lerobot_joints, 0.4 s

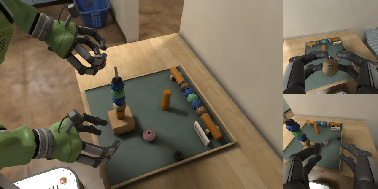R joints 2 -67 55 124 32 -71 96, 418 -163 228, 78 15 -60, 19 -98 0, 53, tips 18 -34 146, 18 34 147, -18 34 147, -18 -34 147. L joints -35 -36 71 107 19 -110 138, 472 6 343, 77 -20 -60, -26 -97 0, 17, tips 18 19 128, 18 -13 127, -18 -26 130, -18 26 130. Torso joints 787. Base. Camera 402 -460 731, 23 61 -76, 94 -35 1
{"right_j1.pos": 1.8, "right_j2.pos": -67.4, "right_j3.pos": 55.4, "right_j4.pos": 124.4, "right_j5.pos": 31.6, "right_j6.pos": -71.3, "right_j7.pos": 96.2, "right_grip.pos": 42, "right_thumb_x.pos": 18.4, "right_thumb_y.pos": -34.2, "right_thumb_z.pos": 146.3, "right_index_x.pos": 18.4, "right_index_y.pos": 34.4, "right_index_z.pos": 146.7, "right_middle_x.pos": -18.4, "right_middle_y.pos": 34.1, "right_middle_z.pos": 146.7, "right_ring_x.pos": -18.4, "right_ring_y.pos": -33.9, "right_ring_z.pos": 146.7, "left_j1.pos": -35.3, "left_j2.pos": -36.5, "left_j3.pos": 70.7, "left_j4.pos": 107.1, "left_j5.pos": 19.1, "left_j6.pos": -109.8, "left_j7.pos": 137.9, "left_grip.pos": 13, "left_thumb_x.pos": 18.4, "left_thumb_y.pos": 19.2, "left_thumb_z.pos": 128.1, "left_index_x.pos": 18.4, "left_index_y.pos": -13.3, "left_index_z.pos": 126.5, "left_middle_x.pos": -18.4, "left_middle_y.pos": -25.7, "left_middle_z.pos": 130.1, "left_ring_x.pos": -18.4, "left_ring_y.pos": 25.5, "left_ring_z.pos": 130.1, "t1.pos": 786.9, "forward.pos": 0.0, "left.pos": 0.0, "turn_left.pos": 0.0}

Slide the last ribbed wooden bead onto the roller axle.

{"right_j1.pos": 1.8, "right_j2.pos": -67.4, "right_j3.pos": 55.5, "right_j4.pos": 124.4, "right_j5.pos": 31.7, "right_j6.pos": -71.3, "right_j7.pos": 96.2, "right_grip.pos": 42, "right_thumb_x.pos": 18.4, "right_thumb_y.pos": -34.3, "right_thumb_z.pos": 146.3, "right_index_x.pos": 18.4, "right_index_y.pos": 34.5, "right_index_z.pos": 146.7, "right_middle_x.pos": -18.4, "right_middle_y.pos": 33.8, "right_middle_z.pos": 146.4, "right_ring_x.pos": -18.4, "right_ring_y.pos": -33.8, "right_ring_z.pos": 146.4, "left_j1.pos": -34.1, "left_j2.pos": -33.9, "left_j3.pos": 70.8, "left_j4.pos": 104.1, "left_j5.pos": 19.7, "left_j6.pos": -109.1, "left_j7.pos": 136.8, "left_grip.pos": 13, "left_thumb_x.pos": 18.4, "left_thumb_y.pos": 18.9, "left_thumb_z.pos": 128.6, "left_index_x.pos": 18.4, "left_index_y.pos": -13.1, "left_index_z.pos": 126.4, "left_middle_x.pos": -18.4, "left_middle_y.pos": -16.4, "left_middle_z.pos": 126.8, "left_ring_x.pos": -18.4, "left_ring_y.pos": 16.4, "left_ring_z.pos": 126.8, "t1.pos": 786.9, "forward.pos": 0.0, "left.pos": 0.0, "turn_left.pos": 0.0}
